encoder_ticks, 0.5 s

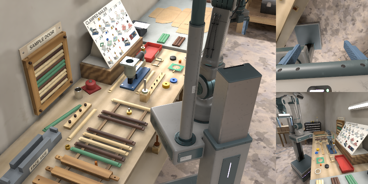R joints -17 -3 -61 112 -3 70 -42, 317 -264 392, 0 0 -100, 0 -100 0, 110. Torso joints 532. Base. Camera -1018 654 1179, 77 -24 -59, -31 -95 -1
1851,2008,1358,3325,2011,2839,1567,110,532,0,0,2048

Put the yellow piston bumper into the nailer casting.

1852,2002,1359,3327,2006,2839,1570,110,532,93,0,2049
